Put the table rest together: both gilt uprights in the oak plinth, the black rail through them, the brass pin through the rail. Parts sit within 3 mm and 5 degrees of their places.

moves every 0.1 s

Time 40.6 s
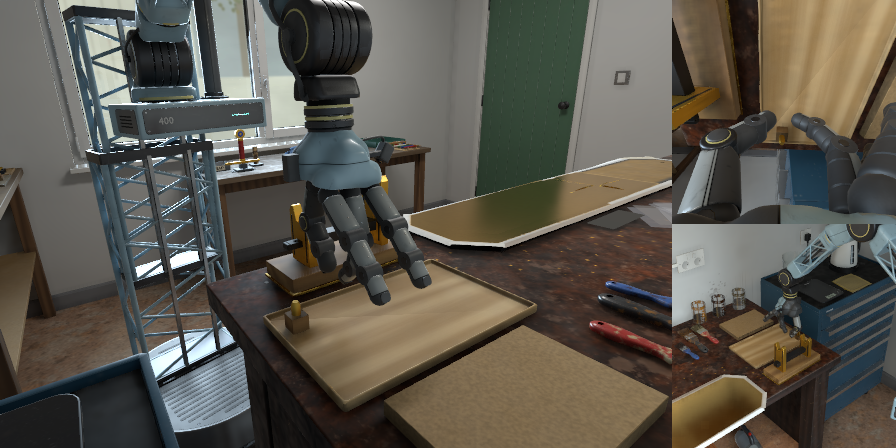C518 R495556378501600498557497418020t500478676i530625657m500520678r470625657e444408448

R462502472
R471502479
R480501486
R491501493
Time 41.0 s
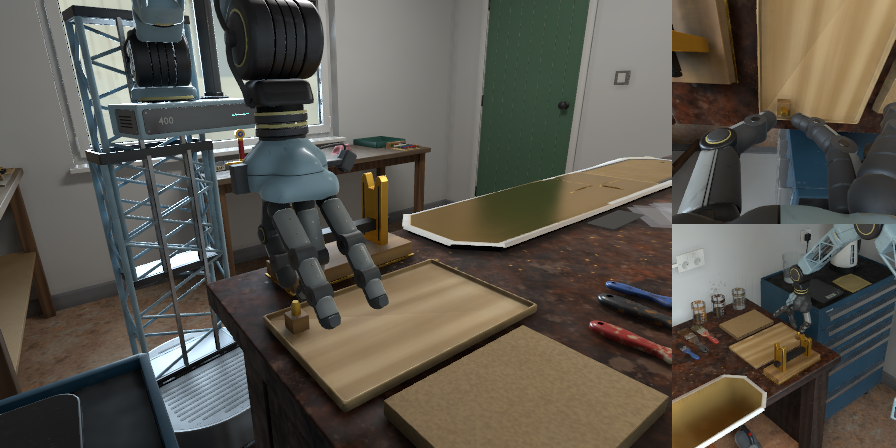C518 R484557371502600498557497418020t500477676i530625657m500520678r470625657e436409443

R497500498
hold
hold
hold
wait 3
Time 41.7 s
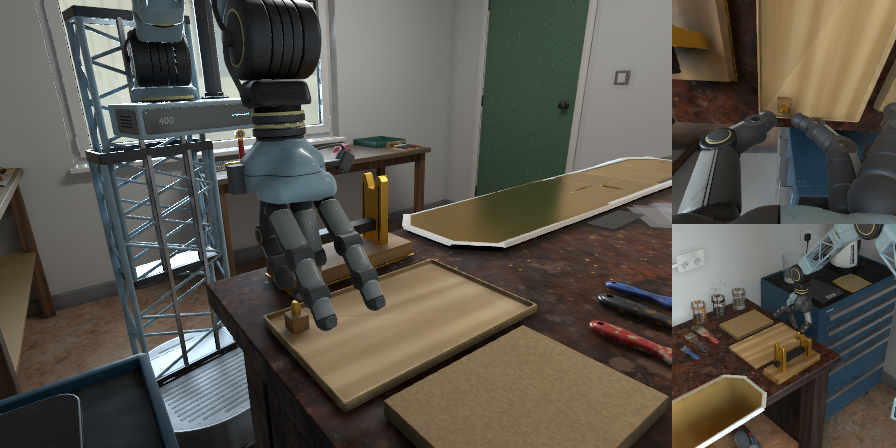C518 R483557370501600498557497418020t500477676i530625657m500520678r470625657e436409443

hold
R500505500
R500509499
R500511499
R499511500
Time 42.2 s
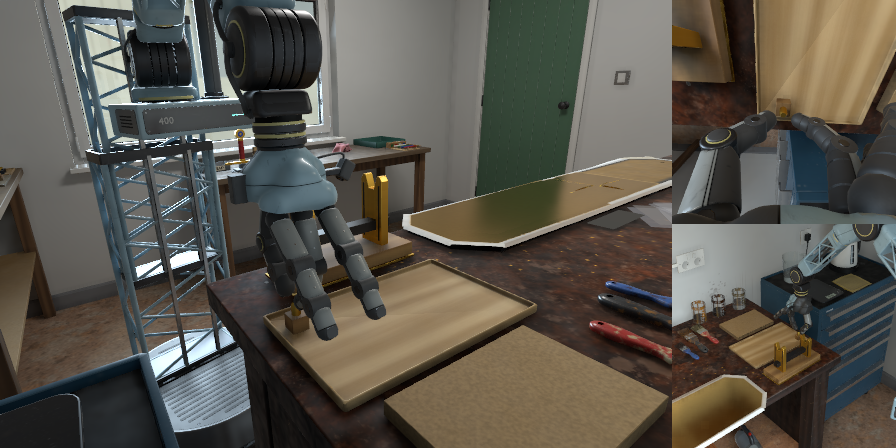C518 R483560370501600498557497418020t500477676i530625657m500520678r470625657e437411442

R499509500
R500508500
hold
hold
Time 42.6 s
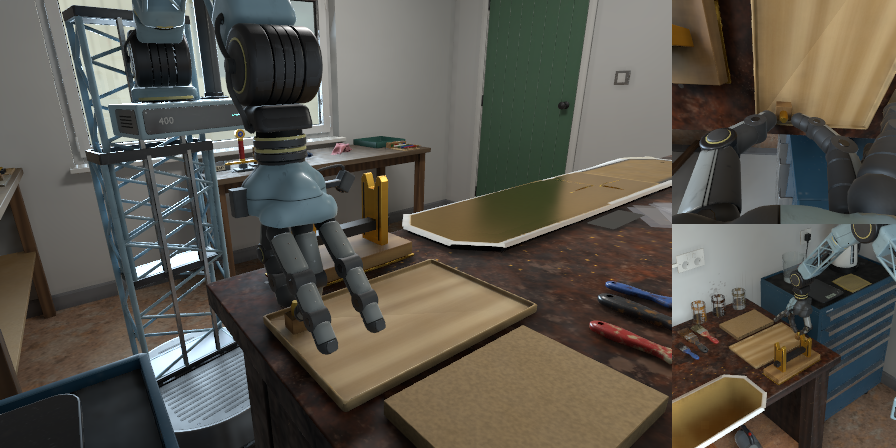C518 R483563370501600498557498418020t500477676i530625657m500520678r470625657e437413441

hold
hold
Rt500502500m500498500
Rt500505500m500495500
Rm500495500
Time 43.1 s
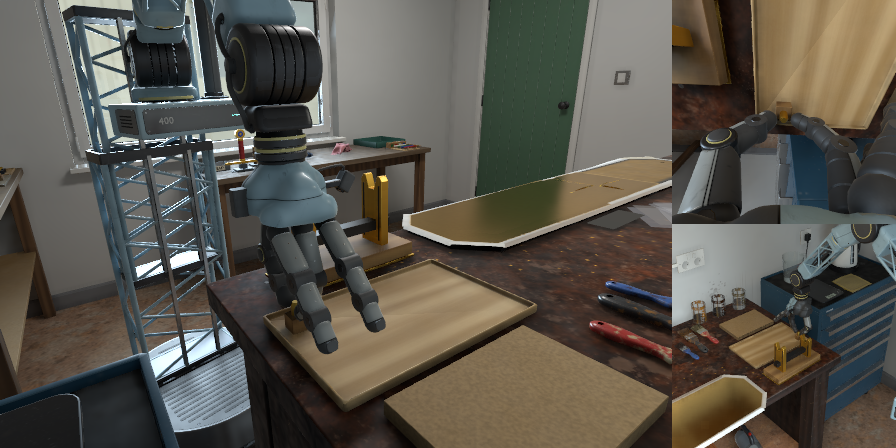C518 R483563370501600498557497418018t500478676i530625657m500520678r470625657e437413441

Rt500505500m500495500
Rt500505500m500495500
Rt500501500m500498500
Rt500502499i500498502m500495498r500498502
